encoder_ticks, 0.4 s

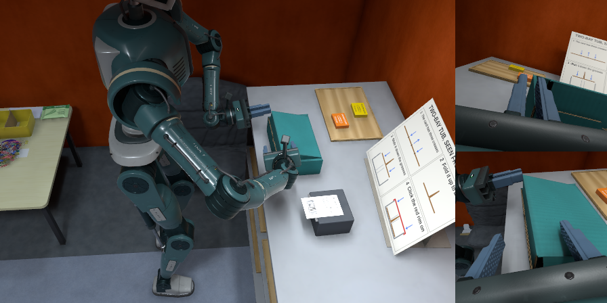R joints 61 48 -100 89 -18 33 -123, 438 -78 911, 8 92 -40, 98 0 19, 80. L joints 39 28 -111 95 -61 -101 -58, 423 124 903, 99 8 14, 8 -100 5, 13. Torso joints 489. Base. Camera 202 -1046 1972, 4 67 -74, 100 -6 0
2739,2598,913,3066,1845,2423,650,80,2488,2366,790,3130,1351,900,1385,13,489,0,0,2048

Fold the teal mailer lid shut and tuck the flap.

2736,2594,909,3060,1845,2428,657,80,2488,2366,790,3130,1352,900,1385,13,489,0,0,2048
